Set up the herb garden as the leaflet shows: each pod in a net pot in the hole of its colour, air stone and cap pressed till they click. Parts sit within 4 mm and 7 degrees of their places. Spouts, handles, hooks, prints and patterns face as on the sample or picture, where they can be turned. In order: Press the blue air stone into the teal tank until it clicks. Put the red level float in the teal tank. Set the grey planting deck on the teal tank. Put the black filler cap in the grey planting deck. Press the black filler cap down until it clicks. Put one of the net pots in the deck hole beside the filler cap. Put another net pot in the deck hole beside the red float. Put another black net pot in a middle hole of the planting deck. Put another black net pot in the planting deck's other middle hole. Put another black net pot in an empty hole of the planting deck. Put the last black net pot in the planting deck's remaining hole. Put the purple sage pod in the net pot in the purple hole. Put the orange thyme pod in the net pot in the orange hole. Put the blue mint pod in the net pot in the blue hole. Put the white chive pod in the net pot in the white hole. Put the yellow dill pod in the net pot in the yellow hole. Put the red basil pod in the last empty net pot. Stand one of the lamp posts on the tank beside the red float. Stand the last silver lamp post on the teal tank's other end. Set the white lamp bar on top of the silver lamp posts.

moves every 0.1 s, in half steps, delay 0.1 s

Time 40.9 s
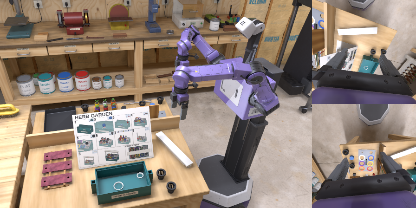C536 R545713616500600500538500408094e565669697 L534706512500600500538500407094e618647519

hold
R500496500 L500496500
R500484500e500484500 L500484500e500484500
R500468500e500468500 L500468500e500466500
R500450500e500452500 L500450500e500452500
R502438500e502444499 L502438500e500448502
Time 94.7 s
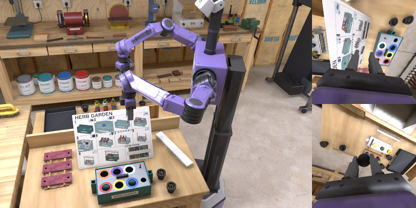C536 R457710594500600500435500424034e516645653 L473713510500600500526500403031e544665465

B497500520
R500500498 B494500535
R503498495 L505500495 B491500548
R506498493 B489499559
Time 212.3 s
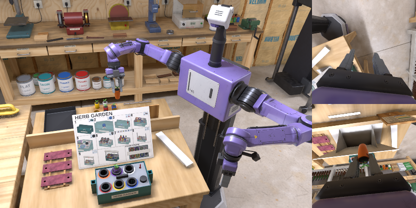C536 R453702548511593465596500529030e480674643 L576713417500600500475500403055e656665443

R494514371498570501500
R489530374498568501500
R482544380498566501500
R480556383498562501500
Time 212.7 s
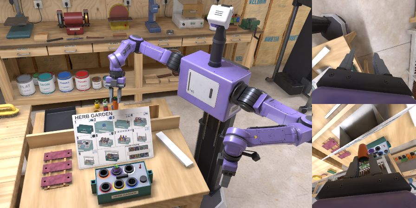C536 R452704528497593464600500491030e471664629 L576713417500600500475500403055e656665443

R479560386498562501500
R477562387498560501500
R478562389498560501500
R477562390499560503500
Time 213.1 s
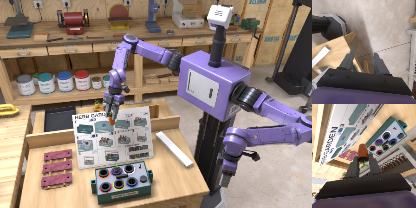C536 R448715505483593468587499451030e464656609 L576713417500600500475500403055e656665443

R478562389499562503500
R479562391499562503500e515502348
R478562392499562503500e527518349
R478562392497560504500e539532349
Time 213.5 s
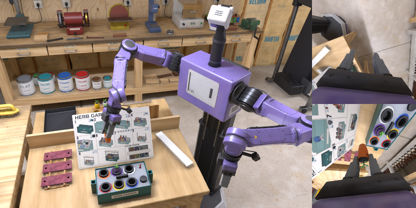C536 R446725487473593476566500425030e464653582 L576713417500600500475500403055e656665443

R478564396497558504500e550548352
R481564406499552503500
R487560434499538503500
R493550463499522503500
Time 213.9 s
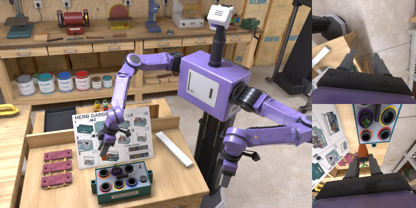C536 R442738467466593489533500406030e472661556 L576713417500600500475500403055e656665443

R494532485
R494516497
hold
hold
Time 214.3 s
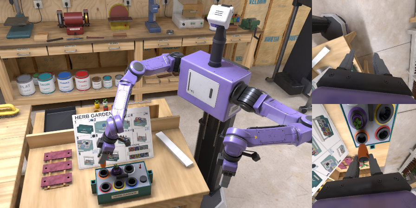C536 R442744464464593490527500404030e477667548 L576713417500600500475500403055e656665443

hold
R498520501
R499544503498502501500
R500564504
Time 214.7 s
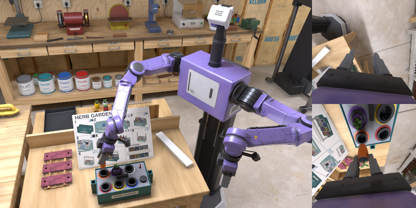C536 R441746464464593490527500404030e477668547 L576713417500600500475500403055e656665443

R499566503e504540491
R499560503500500500500e504540491
R502550499e506538494
R500542500e508530489
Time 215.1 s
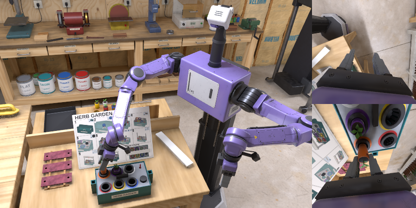C536 R441756464464593490526500403030e478674546 L576713417500600500475500403055e656665443

R501540502
R501538502
R500530500
R500518500
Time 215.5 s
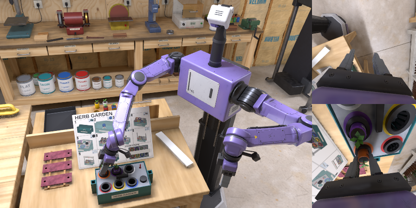C536 R441764464464593490526500403030e480679544 L576713417500600500475500403055e656665443

R500508500
hold
hold
hold
R500500500500500500513
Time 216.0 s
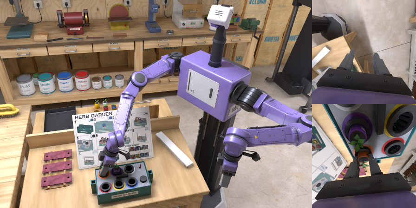C536 R441766464464593490526500403030e480681544 L576713417500600500475500403055e656665443

hold
hold
hold
R500496500
R500476500
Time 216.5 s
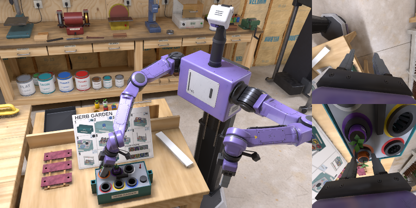C536 R441766464464593490526500403043e480681544 L576713417500600500475500403055e656665443

R499448503
R499420507500496500500
R499404519500488500500e465432544
R496406548502470499500e446426581
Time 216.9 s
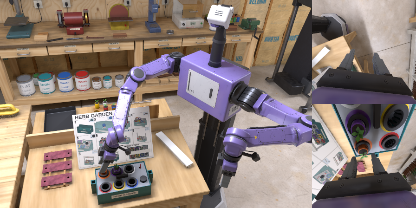C536 R441756465463592489527500404043e478675546 L576713417500600500475500403055e656665443

R495416578502450499505e432432621
R494426601501438497500
R496428609499432498500
R498428610499430498500
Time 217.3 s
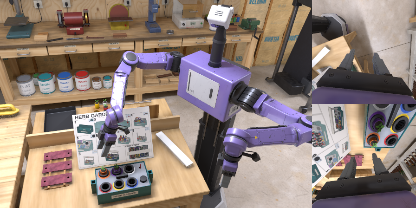C536 R440742478468593480554500416048e468662564 L576713417500600500475500403055e656665443

R501430611500430500500
R500430609502430499500e488502659
R499430612502430499500
R498430613502430499500
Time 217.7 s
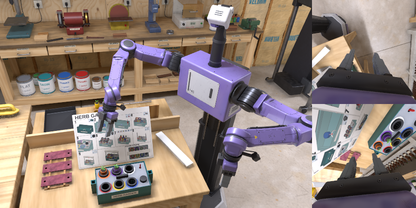C536 R440729498480593468584500446048e462658593 L576713417500600500475500403055e656665443

R499434615500430500500
R498438617500428500500
R500446621502426499500
R498462626502422499500
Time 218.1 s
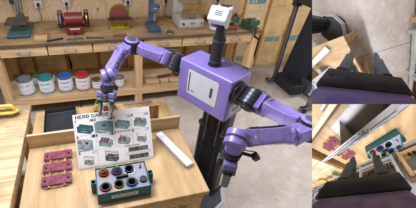C536 R440717518494592462599500487048e465662617 L576713417500600500475500403055e656665443

R498480631502420499500
R497502633502418499500
R498520635502420499500
R499540632502422499500
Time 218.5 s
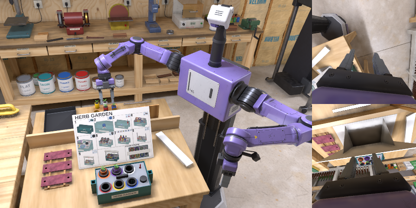C536 R440714541512593465594501535048e472668633 L576713417500600500475500403055e656665443

R499556628502424499500
R498568622502426499500
R497574620502428499500
R497576620502430499500
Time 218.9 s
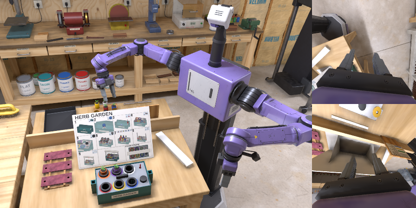C536 R440724563527593474568501573048e478674641 L576713417500600500475500403055e656665443

R497576620502430499500
R497576620500430500500
R495576621502430499500
R494574619502432499500
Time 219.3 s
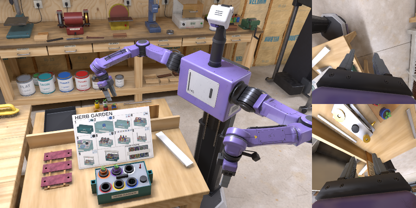C536 R439737585535593488531501595048e482678646 L576713417500600500475500403055e656665443

R493574617502432499500
R493576613500434500500
R495576603501438502500
R494568574501456502500
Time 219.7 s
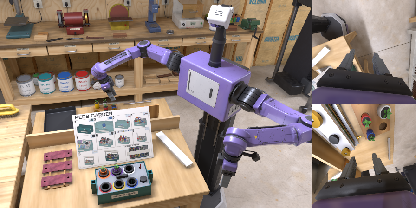C536 R438751605538592503491500600048e485681648 L576713417500600500475500403055e656665443

R498556542501474502500
R498536517
R500520504
hold
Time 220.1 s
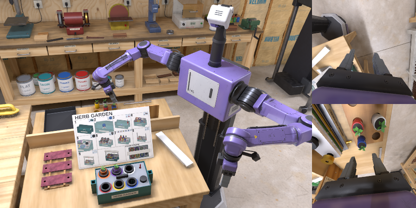C536 R437760613536593510475500597048e486681648 L576713417500600500475500403055e656665443

hold
hold
R499518498
R499540498
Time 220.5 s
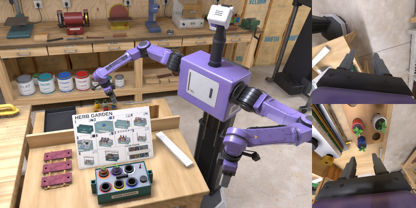C536 R437761613536593510475500597048e485681648 L576713417500600500475500403055e656665443

R501558497
R501564497
R499556498
R500544500
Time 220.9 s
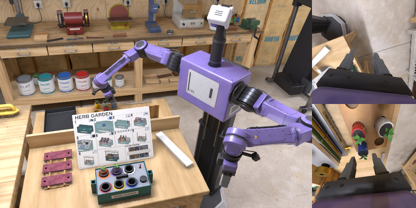C536 R437769613537593510475500597048e482680645 L576713417500600500475500403055e656665443

R500524500
hold
R500502500
hold
hold
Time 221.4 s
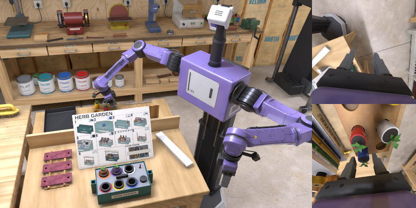C536 R437775613536593510475500597048e479679642 L576713417500600500475500403055e656665443

R500500500500500500479
hold
hold
hold
